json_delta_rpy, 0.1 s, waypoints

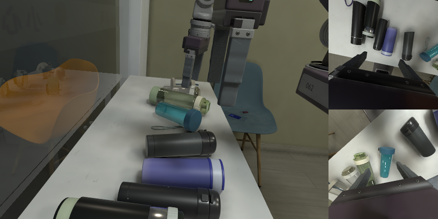R 473 -242 171, 6 -4 -100, 37 93 -2, 90. L 454 118 265, 0 0 -100, 0 -100 0, 110. Camera 538 484 371, 2 -92 -40, -100 -6 8

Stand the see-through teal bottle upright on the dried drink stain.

{"right": {"position": {"x": -5.7, "y": 17.3, "z": -30.8}, "rotation": {"roll": 0.1, "pitch": -2.2, "yaw": -11.5}}, "left": {"position": {"x": 0.1, "y": -0.2, "z": -0.2}, "rotation": {"roll": 0.0, "pitch": -0.1, "yaw": 0.0}}}
